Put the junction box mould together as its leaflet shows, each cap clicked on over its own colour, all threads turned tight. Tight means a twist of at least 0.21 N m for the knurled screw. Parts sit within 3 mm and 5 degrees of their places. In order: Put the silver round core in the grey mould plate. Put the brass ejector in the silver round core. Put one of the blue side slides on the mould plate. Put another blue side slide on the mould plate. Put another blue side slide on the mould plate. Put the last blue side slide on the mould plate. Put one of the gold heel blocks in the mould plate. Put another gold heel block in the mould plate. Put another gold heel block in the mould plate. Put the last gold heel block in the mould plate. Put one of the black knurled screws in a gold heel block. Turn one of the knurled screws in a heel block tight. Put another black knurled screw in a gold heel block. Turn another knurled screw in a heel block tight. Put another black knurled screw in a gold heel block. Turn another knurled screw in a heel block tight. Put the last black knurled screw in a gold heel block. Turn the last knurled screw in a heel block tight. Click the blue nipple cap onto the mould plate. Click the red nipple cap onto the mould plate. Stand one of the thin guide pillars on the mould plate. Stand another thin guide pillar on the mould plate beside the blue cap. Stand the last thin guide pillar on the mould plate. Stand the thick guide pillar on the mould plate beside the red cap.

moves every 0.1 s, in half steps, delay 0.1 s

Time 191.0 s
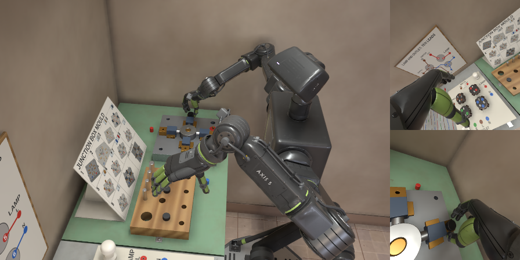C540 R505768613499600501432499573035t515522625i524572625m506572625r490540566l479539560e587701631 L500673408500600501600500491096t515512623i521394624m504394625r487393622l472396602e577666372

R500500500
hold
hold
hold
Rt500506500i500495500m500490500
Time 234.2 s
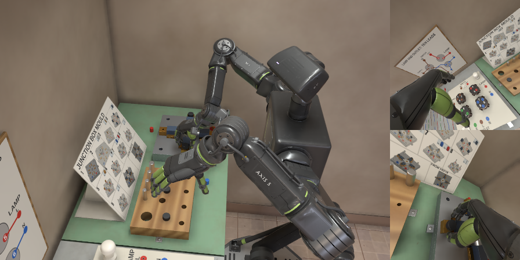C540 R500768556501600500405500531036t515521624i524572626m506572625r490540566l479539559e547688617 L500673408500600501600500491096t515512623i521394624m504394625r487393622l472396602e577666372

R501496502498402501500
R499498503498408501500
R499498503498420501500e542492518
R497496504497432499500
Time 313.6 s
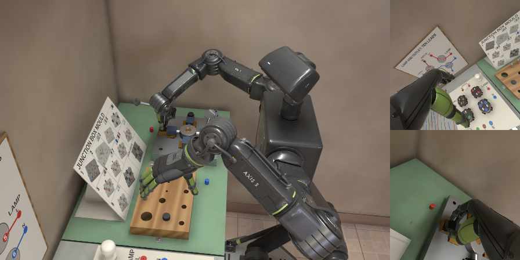C540 R474767587500600499538501592020t515528625i524564626m506563625r490541557l479541552e523694601 L493673407500600501600500491096t515512623i521394624m504394625r487393622l472396602e571666371

R501498502500608500500t502508498r500500502
R502500503500608500500t502508498i499495499m500498499e479514471
R502500503500608500500
R501500502500608500500
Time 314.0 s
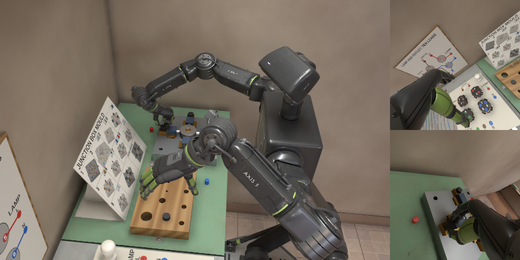C540 R474767587500600500593500536017t515530624i524563625m506563625r490542559l478541554e518697595 L493673407500600501600500491096t515512623i521394624m504394625r487393622l472396602e571666371

R503502501498606501500t501505499m500498500
R503504501498606501500t500505499i500497499m500497499
R502504503498608501500t500505499i500497499r500501499l500500499
R502504503498608501500t501504499r500501498l500500498e542504554
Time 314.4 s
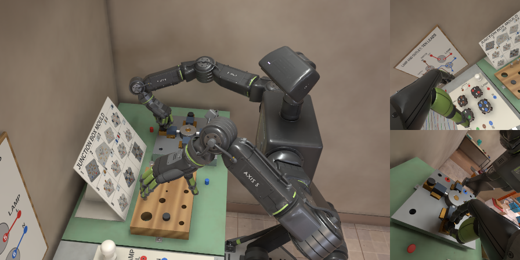C540 R474767587500600500591500458011t515534623i523560624m506562624r490542559l478541554e521701600 L493673407500600501600500491096t515512623i521394624m504394625r487393622l472396602e571666371

R502504503498608501500t501502500i500499500m500499500
R502504503498608501500t502500500i500501500l501500500
R504504503499608503500t502499500m500501500r500499501l501500502
R504504503501608502500t502498500r500499503l501499503
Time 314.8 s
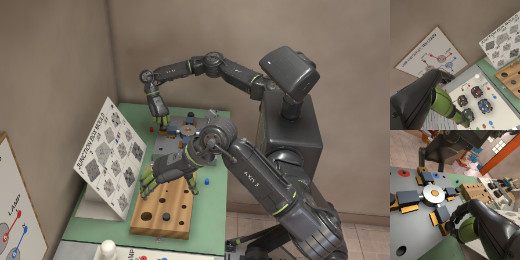C540 R474767587501600500533500406011t514535623i524559624m506562625r490542558l478541552e535700614 L493673407500600501600500491096t515512623i521394624m504394625r487393622l472396602e571666371

R504504503500608500500t502497501i500502501r500499503
R504504503498606501500t502500501m500499500r500499503l500499502
R504504503499592503500t502504499i500499500m500497499r499500500l500501500
R505504502499570503500r500501498l500501498
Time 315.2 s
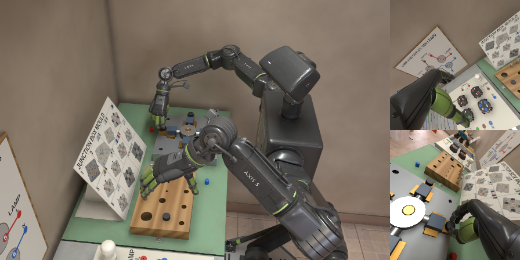C540 R474767587501600500456500410011t514535623i524560624m506563625r490541561l479540555e552698624 L493673407500600501600500491096t515512623i521394624m504394625r487393622l472396602e571666371

R504504500499540503500t501501499i500499500m500498499
Rt501500501i500500501m500498500
Rt502499501m500499500l501500500
Rt502500500i500501500m500499500r500500501l500500501
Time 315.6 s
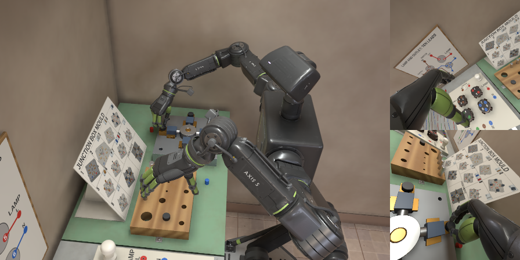C540 R474767587500600499435499424011t514535623i524559625m506562625r490542559l478541553e556697626 L493673407500600501600500491096t515512623i521394624m504394625r487393622l472396602e571666371

Rt502499500l500500501
Rt502496501i500504501m500502500r500500502l500500502
R504504503503496501500t501491501i500509501m500506500r500498503
R504504503503494501500t501488501i501512501m500509500r500498504l501498504
R504504500501490502500t501487501i500510500
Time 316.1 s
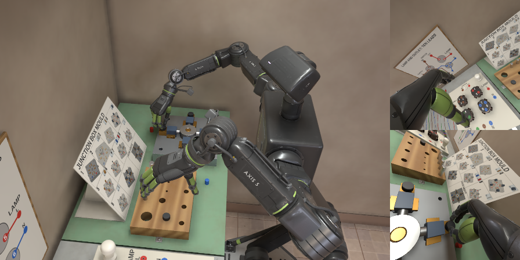C540 R474767587501600500436500423023t515529623i524567625m506568625r490540563l479540556e556697626 L493673407500600501600500491096t515512623i521394624m504394625r487393622l472396602e571666371

R503502498501480502500t501489501i500505500r500500502l500499503
R502496499501468502500t500496500r500500502
R502496499501450502500t500500501
R500498500501432502500t500502500
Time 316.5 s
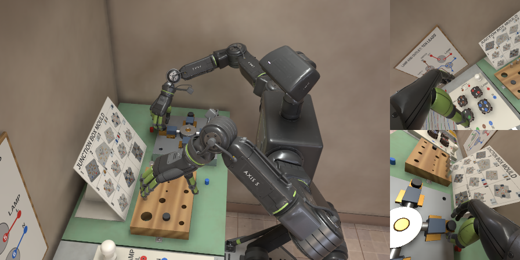C540 R474767587500600500456500410036t515520624i524572625m506572625r490540566l478539559e552699624 L493673407500600501600500491096t515512623i521394624m504394625r487393622l472396602e571666371

R500498500500412500500
R500498500500400500500
R501498497500394500500
R502498499503392501500e411500431
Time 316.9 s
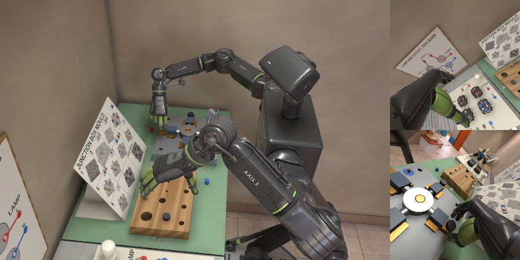C540 R474768587500600499525499403034t515522624i524572625m506572625r490540566l478539559e535702614 L493673407500600501600500491096t515512623i521394624m504394625r487393622l472396602e571666371

R502498499503392501500
R503496501503392501500
R503498501503392501500
R501498502503392501500
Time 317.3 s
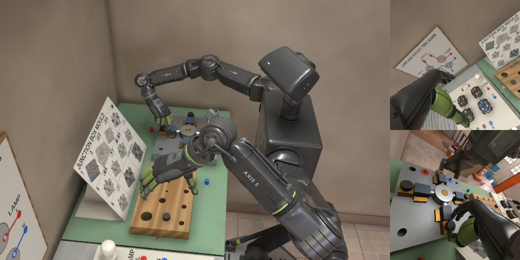C540 R474768587499600499587500451034t515522624i524572625m506572625r490540566l478539559e522702600 L493673407500600501600500491096t515512623i521394624m504394625r487393622l472396602e571666371

R501498502503392501500
R502498503504392500500
R504498503504392500500
R504498503503392501500e505468504
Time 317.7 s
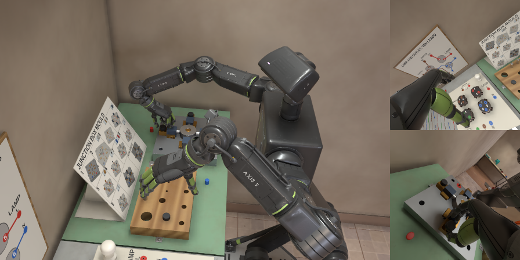C540 R474767587500600500596500528034t515522624i524572625m506572625r490540566l478539559e518698596 L493673407500600501600500491096t515512623i521394624m504394625r487393622l472396602e571666371

R502498503500394500500
R502498503500394500500
R502498503500394500500
R502498503501394502500e533466534
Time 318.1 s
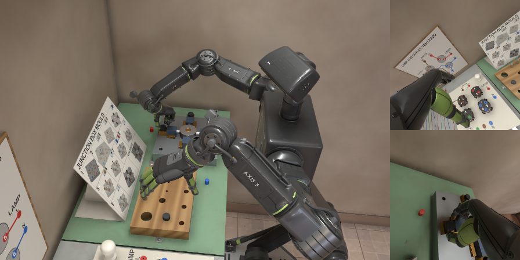C540 R474767587500600499546501589034t515522624i524572625m506572625r490540566l478539559e522691600 L493673407500600501600500491096t515512623i521394624m504394625r487393622l472396602e571666371

R504500503501394502500
R503500501502394499500
R503500501502394499500e560504558
R503498501500394500500
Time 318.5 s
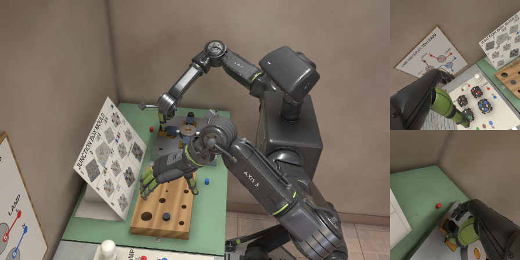C540 R474768587500600500469500595034t515522624i524572625m506572625r490540566l478539559e533688610 L493673407500600501600500491096t515512623i521394624m504394625r487393622l472396602e571666371

R503498501498394501500e586522567
R501498502498394501500
R502500503500394500500
R502498503500396500500
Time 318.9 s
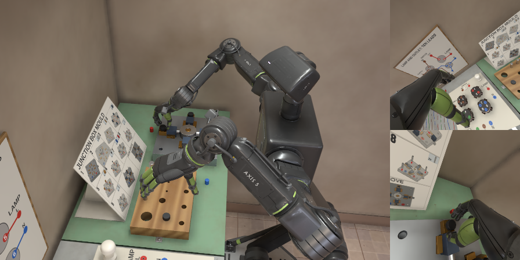C540 R474767587500600500415500553034t515522624i524572625m506572625r490540566l478539559e546691620 L493673407500600501600500491096t515512623i521394624m504394625r487393622l472396602e571666371

R501498502498410501500e564520528
R499498503497430502500
R499498503498462501500
R499496503498488501500
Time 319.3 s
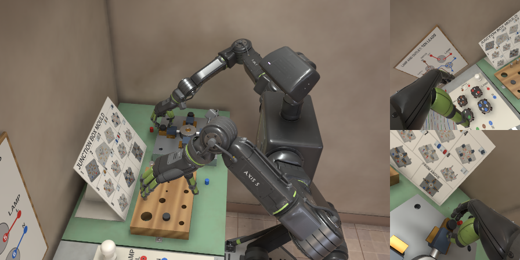C540 R474768587500600500400500495034t515522624i524572625m506572625r490540566l478539559e559694627 L493673407500600501600500491096t515512623i521394624m504394625r487393622l472396602e571666371

hold
hold
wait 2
Rt500504500i500495500m500496500
R501498502500502500500
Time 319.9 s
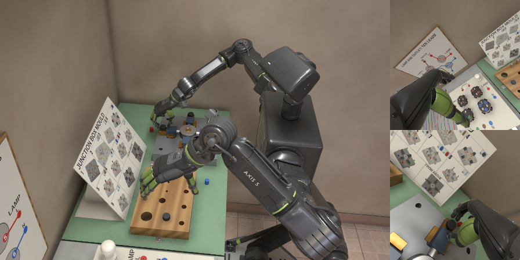C540 R474767587500600500400500493034t515522624i524572625m506571625r490540566l478539559e560694627 L493673407500600501600500491096t515512623i521394624m504394625r487393622l472396602e571666371

R500498500500504500500t500504500i500495500m500496500
R502498499500508500500t500504500i500495500m500496500
R502498499501516502500t500504500m500496500
R503498501500526500500t499504500i500499500m500496500
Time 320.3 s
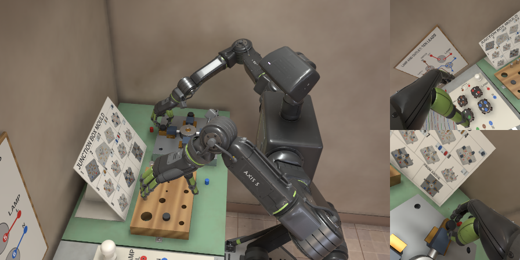C540 R474767587500600500400500496024t516527624i524566626m506567625r490540566l478539559e560694627 L493673407500600501600500491096t515512623i521394624m504394625r487393622l472396602e571666371

R503500501500544500500t500508498i499495499m500497499r500500499
R503500501500564500500t502518495i498490497m500493497r500500497l501500497
R503500501500586500500t503519493i498488496m500492496
R503500501500600500500t503519494i498487496m499490496r500500497
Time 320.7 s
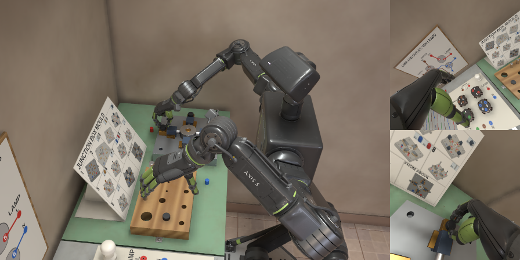C540 R474767587500600499407500536018t514531624i524565626m506564625r490540564l479539558e552694624 L494673407500600501600500491096t515512623i521394624m504394625r487393622l472396602e571666371

R502502499501606497500t502511497i499492498m500494498r500500497l501500498
R502504499501608497500r500500497l500500498e408494442
R503504501499610498500t502509497i499495499m500495498r500500497l500500498
R503504501499610498500r500501497l500501498
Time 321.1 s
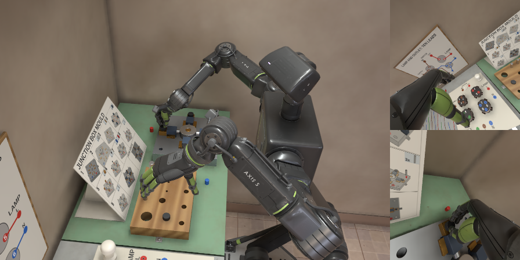C540 R474767587499600500459500591010t514536623i524559624m506562624r490540561l479539555e535694613 L493673407500600501600500491096t515512623i521394624m504394625r487393622l472396602e571666371

R502502499499608498500t502506498i499497499m500497499l500501498
R502504499499608498500t502503499i499499500m500498500r500501498l500501498e442506441
R503502501499608498500t501501500i499500500m500499500e449490442
R501502502499610498500t501499500i500501500m500501500r499502499l500501499e459490447
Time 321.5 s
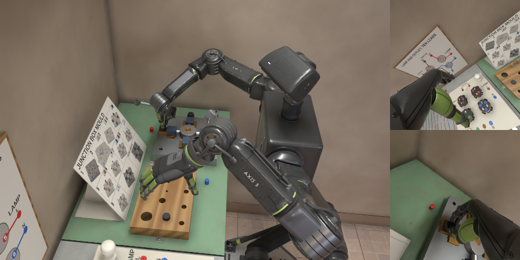C540 R474767587499600500528500596010t514535623i523559624m506562624r491541558l479540553e525696604 L493673407500600501600500491096t515512623i521394624m504394625r487393622l472396602e571666371

R501502502498610501500t501498500i500502500r499501501l500500501e468502459
R501502502498608501500t501497501r500500502l500500502
R501502502497608502500t502499501i500501501r500500503l501499503
R501502502497610502500t502505499i500498500m500497499r500500501l501500501
